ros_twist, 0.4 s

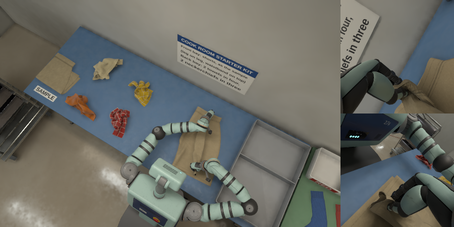R 366 -108 82, -14 -3 -99, -16 99 -1, 0, tips 12 25 104, 18 37 104, 3 39 105. L 760 -16 70, 32 18 -93, -94 16 -29, 0, tips 14 -24 104, 18 -37 104, 4 -34 103. Base. Camera 132 -111 1707, 28 19 -94, 51 -86 -2

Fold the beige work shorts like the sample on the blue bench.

right_twist: {linear: {x: -0.002, y: -0.051, z: -0.049}, angular: {x: 0.01, y: 0.03, z: 0.02}}
right_gripper: {position: 0.000}
right_thumb: {thumb_x: 0.000, thumb_y: 0.000, thumb_z: 0.000}
right_index: {index_x: 0.000, index_y: 0.000, index_z: 0.000}
right_middle: {middle_x: 0.000, middle_y: 0.000, middle_z: 0.000}
left_twist: {linear: {x: 0.002, y: -0.040, z: -0.035}, angular: {x: 0.14, y: -0.03, z: 0.05}}
left_gripper: {position: 0.000}
left_thumb: {thumb_x: 0.000, thumb_y: 0.000, thumb_z: 0.000}
left_index: {index_x: 0.000, index_y: 0.000, index_z: 0.000}
left_middle: {middle_x: 0.000, middle_y: 0.000, middle_z: 0.000}
cmd_vel: {linear: {x: 0.000, y: 0.000}, angular: {z: 0.000}}
